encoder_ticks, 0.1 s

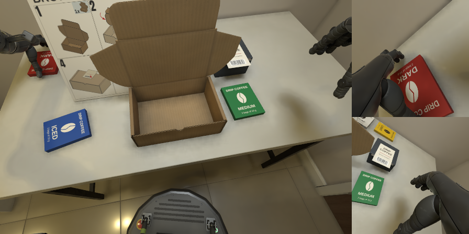R joints 6 121 23 130 95 -59 56, 419 -279 217, 0 0 -100, 100 0 0, 96, tips 15 -12 123, 21 106 124, 4 106 125, -13 107 122, -28 104 102. L joints 89 64 -85 61 82 -43 10, 632 554 5, 6 1 -100, -98 -18 -6, 96, tips 15 36 106, 21 -129 108, 4 -129 109, -13 -130 106, -30 -122 87. Torso joints 174. Base. Head 4 50. Camera 153 6 457, 49 4 -87, 7 -100 -1
2115,3426,2315,3530,3128,1377,2685,96,15,-12,123,21,106,124,4,106,125,-13,107,122,-28,104,102,3056,2781,1077,2744,2979,1562,2165,96,15,36,106,21,-129,108,4,-129,109,-13,-130,106,-30,-122,87,174,0,0,2048,2091,2620

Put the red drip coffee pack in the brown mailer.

2114,3427,2316,3529,3128,1378,2685,96,15,-12,123,21,106,124,4,106,125,-13,107,122,-28,104,102,3051,2788,1077,2755,2976,1568,2171,96,15,35,107,21,-129,108,4,-129,109,-13,-130,106,-30,-124,84,174,0,0,2048,2091,2620
